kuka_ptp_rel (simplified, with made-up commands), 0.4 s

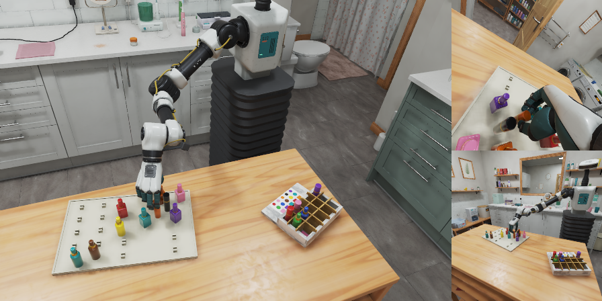R joints 12 58 80 43 -58 22, 469 -632 83, 3 -2 -100, 89 -46 4, 18, tips 16 30 124, 21 63 125, 4 63 125, -10 40 66, -22 39 59. Torso joints 386. Base. Camera 1196 -789 923, -67 37 -64, 44 90 6

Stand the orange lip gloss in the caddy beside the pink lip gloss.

PTP_REL {A1 0.03, A2 -0.01, A3 -0.05, A4 0.02, A5 0.01, A6 -0.05}
GRIP(2.2)
SET_thumb({thumb_x -0.4, thumb_y 4.9, thumb_z 0.7})
SET_index({index_x -1.2, index_y -3.8, index_z -0.2})
